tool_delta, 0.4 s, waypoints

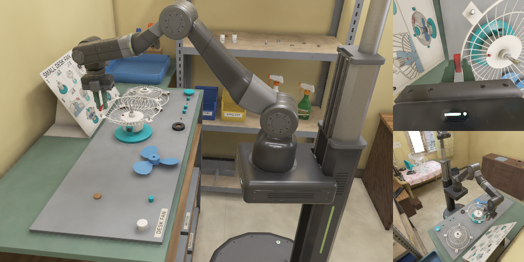R -356 597 1202, 4 100 -1, 99 -4 -10, 17. Base. Camera 1578, 1 51 86, 100 -1 0

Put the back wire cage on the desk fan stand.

R500500500500500500518 B500500500
